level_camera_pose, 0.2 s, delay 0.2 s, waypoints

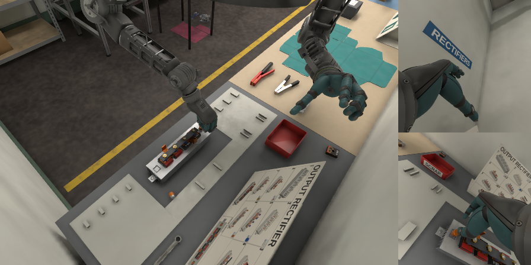R 44 727 547, -1 100 -1, 75 0 -66, 14, tips 15 26 124, 15 67 126, 6 43 74, -10 40 66. L 252 361 324, -66 15 -73, -41 75 53, 96, tips 15 12 123, 21 -106 124, 4 -106 125, -13 -107 122. Base. Camera 805, 2 81 58, 100 -3 0
R511682387499600499575500434014t500500500i500500500m500500500r500500500 L563590331434515427459575553096t500500500i500500500m500500500r500500500 B500500500

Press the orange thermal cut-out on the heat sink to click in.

R511683387499600499575500434014i500501500 L563590331433515427460575553096
